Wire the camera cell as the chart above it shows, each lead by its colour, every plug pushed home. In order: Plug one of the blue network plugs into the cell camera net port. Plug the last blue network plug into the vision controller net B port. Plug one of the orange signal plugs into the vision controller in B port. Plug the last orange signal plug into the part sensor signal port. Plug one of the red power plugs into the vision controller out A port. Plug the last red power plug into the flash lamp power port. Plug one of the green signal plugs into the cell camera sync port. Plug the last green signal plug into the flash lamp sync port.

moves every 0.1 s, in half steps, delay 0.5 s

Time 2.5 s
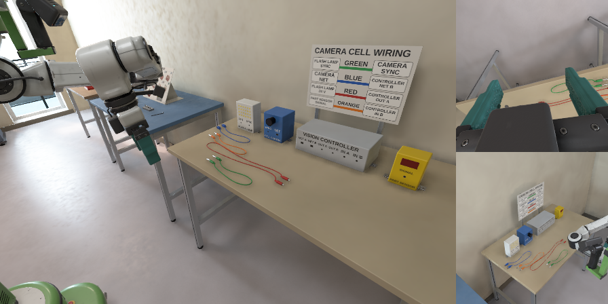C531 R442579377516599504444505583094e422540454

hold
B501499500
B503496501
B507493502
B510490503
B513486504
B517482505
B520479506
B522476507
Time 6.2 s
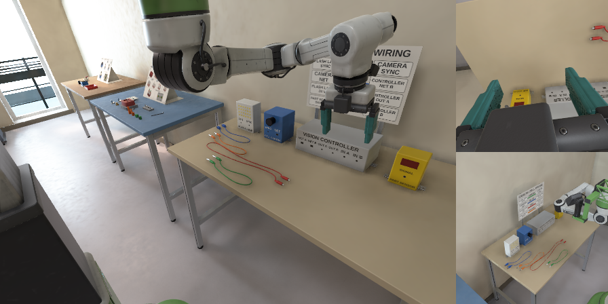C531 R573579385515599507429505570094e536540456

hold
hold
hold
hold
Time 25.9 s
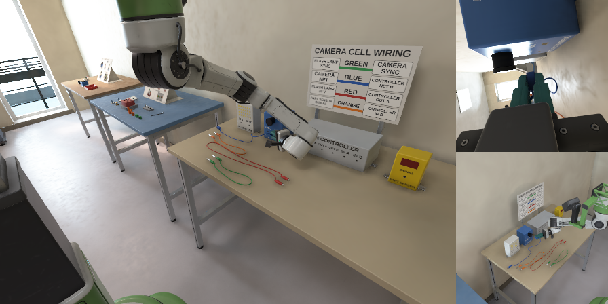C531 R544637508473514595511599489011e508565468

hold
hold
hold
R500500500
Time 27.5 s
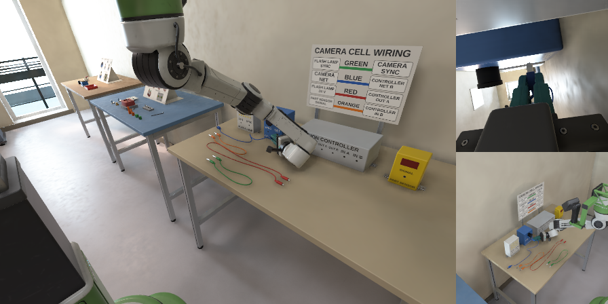C531 R546643514473506596505600495011e511573460

R511500511
R513500513
R513500513
R515500512
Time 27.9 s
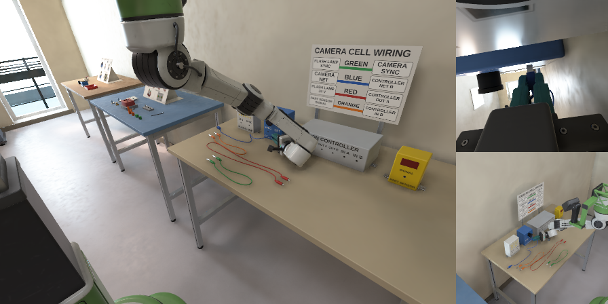C531 R547643515472506596505600495011e512573459

R514500515
R513500513
hold
hold
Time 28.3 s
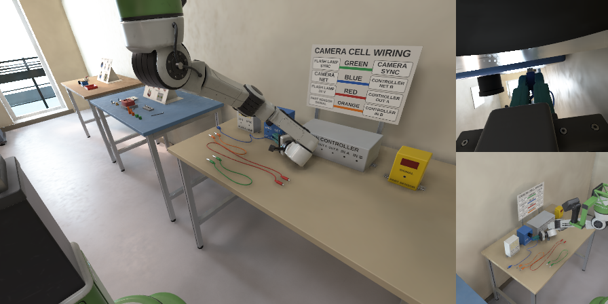C531 R548643516471506596505600495011e513574458

R502500502e501492506
R498500498
R498500496
hold
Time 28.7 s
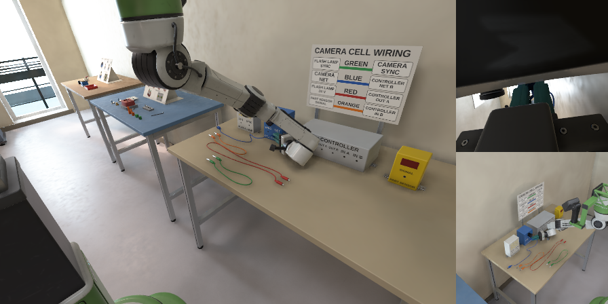C531 R549643517471506595505600495011e514574456

hold
R500500498500500500515
R500500498500500500511
hold
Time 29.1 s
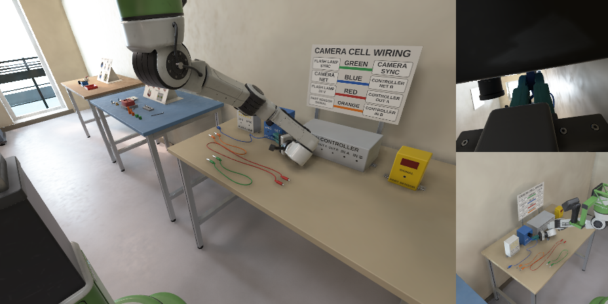C531 R549643517473506596505600495011e514573457

hold
hold
hold
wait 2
R506498481
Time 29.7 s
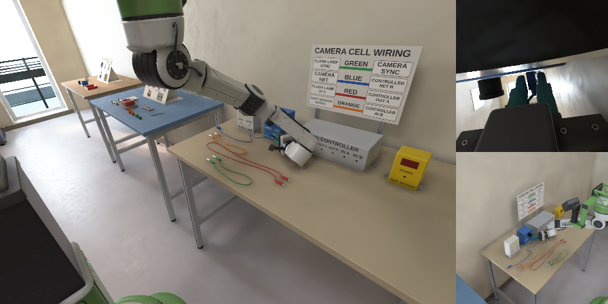C531 R549643517473506596505600495022e514573457

R510496463498500500506
R505484451494500499500
R491470455485500495500
R474460462477496490500
R459456472471490487500
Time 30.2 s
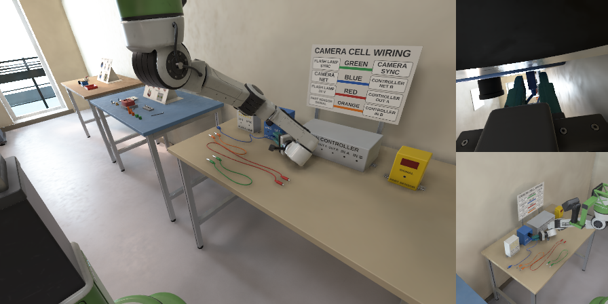C531 R549643517473506596505600495022e514573457

R453466491470484485500e442446564
R452480507470480483500
R453492515472476483500
R452494519474476483500
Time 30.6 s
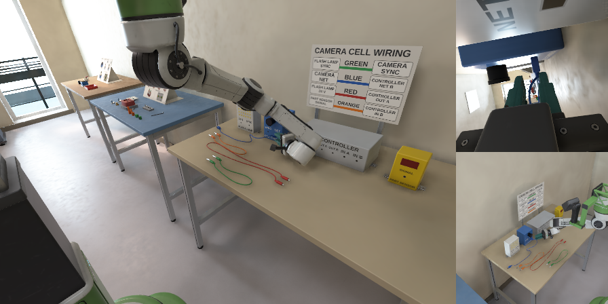C531 R549639507473514595507599487026e512569462

R454494519476476480500
R454494519476478478500
R455494517477478476500
R456494519477478476500
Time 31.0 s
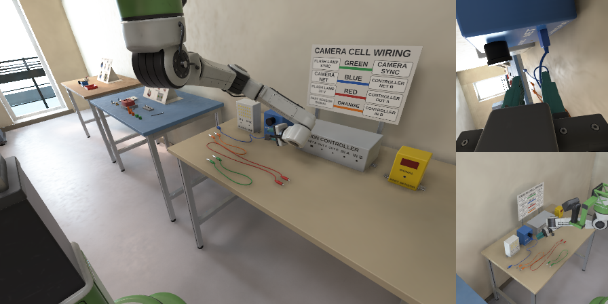C531 R540633506466537586520593468028e501558475

R458494520479476476500e428488520
R458494522479476476500
R458494522481476476500
R458496524483476474500
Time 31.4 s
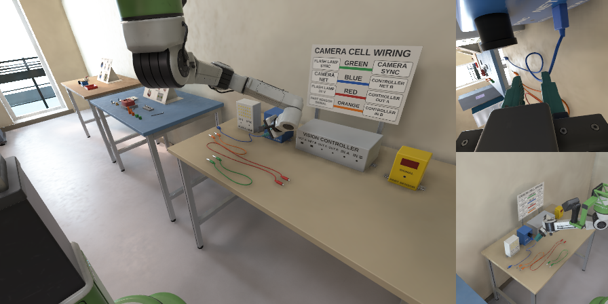C531 R530632510460557571539581457028e487555483

R460496526483476474500
R461496530485476473500
R461498532487476473500
R463498534487474473500
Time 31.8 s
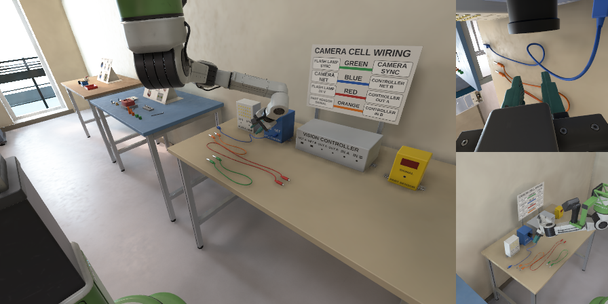C531 R521631514460574554559566454028e471553488

R464498538489474473500e447508491
R464500542491472475500e451504491
R464500544491472475500
R466502546493472475500
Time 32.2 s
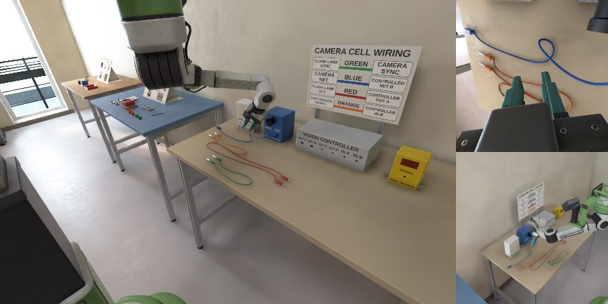C531 R513630520467586538578548459028e455554488

R465504548498470476500
R463506550502468478500
R463506554504468479500
R462508556508466481500
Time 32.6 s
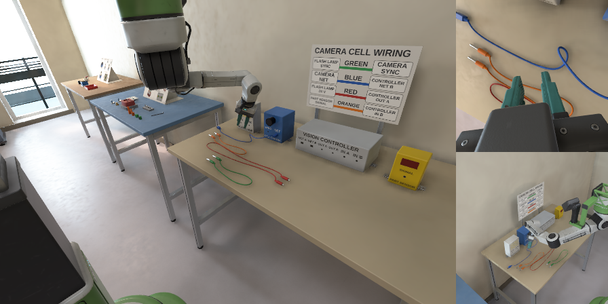C531 R506630529478594525592529473028e444556487

R460510558511466485500e485508491
R456512557513466491500e491506495
R456514559516466496500e500502498
R458516557516464498500e508504501
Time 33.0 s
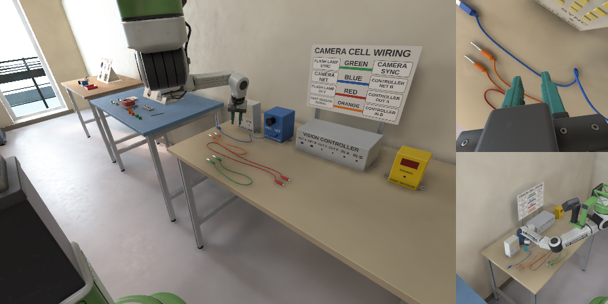C531 R498631539490597520599512494028e436560484

R458516557516464502500e519500506
R455518555517464506500
R455516555517466508500
R457516551515466509500
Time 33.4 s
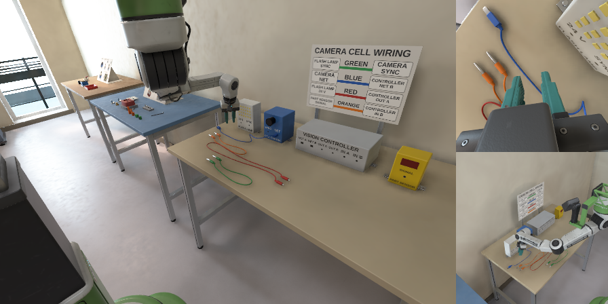C531 R490633552493597525598502520028e433562482

R464514544513470509500
R471510533511478507500
R484504518506488503500
hold
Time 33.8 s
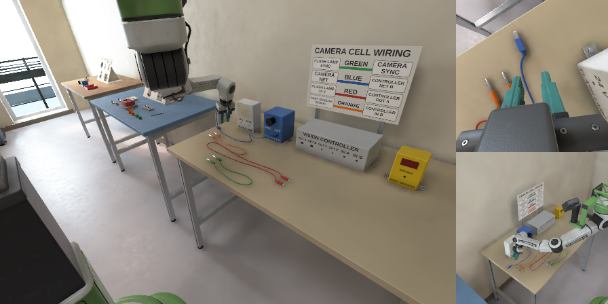C531 R481637564483593533590500545028e437562483

hold
hold
hold
R497516506500500502500
